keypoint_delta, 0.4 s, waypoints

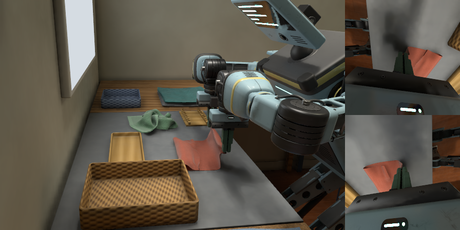R 154 396 1121, 0 100 0, 99 0 10, 2. L 177 398 905, 1 100 0, -99 1 -10, 2. Base. Camera 472, 1 31 95, 100 -2 0

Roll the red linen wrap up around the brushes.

R415461491505500502496500501 L416461491503499500494500499 B500500500
